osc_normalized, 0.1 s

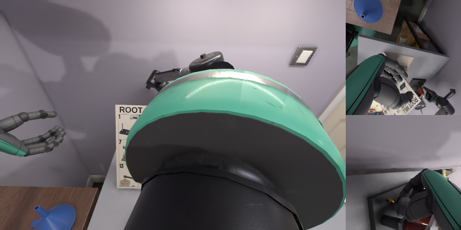R 178 -731 70, -41 27 -87, -52 -86 -3, 8, tips 15 31 125, 16 63 126, 6 44 74, -10 40 66, -21 39 59. L 419 -286 283, -27 -95 -17, 1 -18 98, 30, tips 15 -24 124, 21 -69 126, 4 -69 125, -12 -70 122, -28 -72 109. Base. Head -73 38. Camera 44 -83 565, 20 -76 -62, -96 -29 4

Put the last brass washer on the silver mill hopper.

[-0.003, 0.005, -0.023, 0.002, -0.006, 0.006, 0.84, 0.000, 0.000, 0.000, 0.000, 0.000, 0.000, 0.000, 0.000, 0.000, 0.000, 0.000, 0.000, 0.000, 0.000, 0.000, 0.000, 0.000, 0.000, 0.000, 0.000, 0.000, 0.38, 0.000, 0.000, 0.000, 0.000, 0.000, 0.000, 0.000, 0.000, 0.000, 0.000, 0.000, 0.000, 0.000, 0.000, 0.000, 0.000, 0.000, 0.000, 0.000, 0.000]
